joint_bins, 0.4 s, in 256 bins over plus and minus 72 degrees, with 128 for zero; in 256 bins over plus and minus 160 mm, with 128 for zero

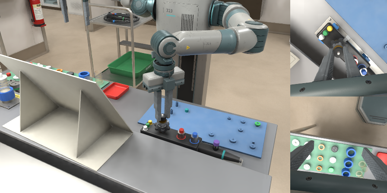R joints 23 114 -3 123 -60 95 -151, 344 -496 1131, 0 0 -100, 0 100 0, 128. L joints 95 24 -88 68 93 -95 97, 739 169 981, 0 0 -100, -79 61 0, 25. Torso joints 661. Base. Camera 1447 462 1520, -76 -39 -52, -45 89 -1

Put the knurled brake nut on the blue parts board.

128 128 128 128 128 128 128 255 129 128 127 128 129 129 141 0 128 128 128 128
